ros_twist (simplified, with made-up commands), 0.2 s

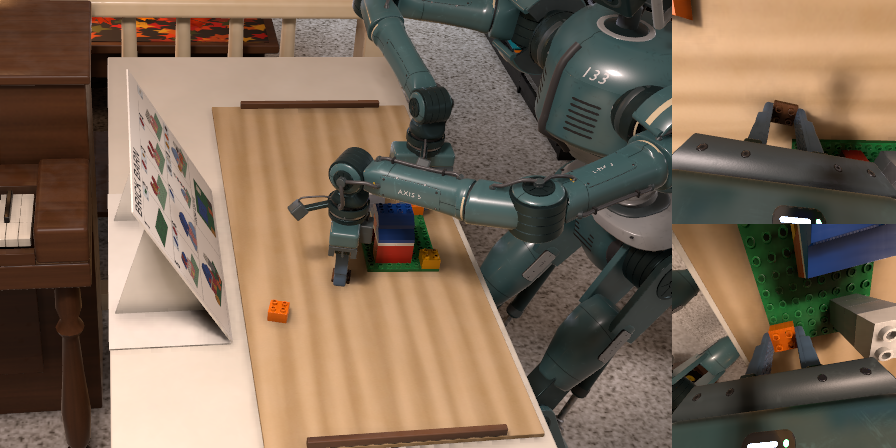R 351 -76 33, 1 1 -100, 96 -29 1, 30. L 560 60 21, 0 0 -100, -48 -88 0, 31. Base. Camera 1249 1351 1189, -37 -72 -59, -91 40 9

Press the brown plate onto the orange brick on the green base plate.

right_twist: {linear: {x: 0.000, y: 0.004, z: 0.021}, angular: {x: 0.00, y: 0.00, z: 0.00}}
right_gripper: {position: 0.000}
left_twist: {linear: {x: 0.000, y: 0.000, z: 0.000}, angular: {x: 0.00, y: 0.00, z: 0.00}}
left_gripper: {position: 0.000}
cmd_vel: {linear: {x: 0.000, y: 0.000}, angular: {z: 0.00}}
